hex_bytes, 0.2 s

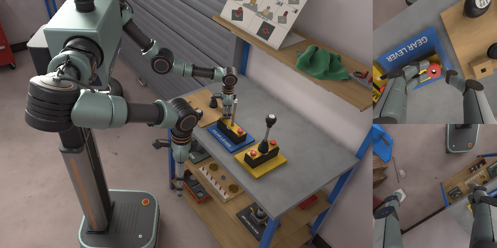R -4 772 621, 0 100 0, 3 0 100, 126, tips 0 -75 146, 12 74 147, -12 74 147. L 216 1049 1219, 0 100 0, -6 0 100, 19, tips 0 18 145, 12 -18 146, -12 -18 146. Base. Camera 1152, 1 68 74, 100 -2 0

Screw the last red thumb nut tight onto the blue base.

8048007FE8008008000008008008008008008008008008008028008337FD806972F7E800800800800800800800800800800800800
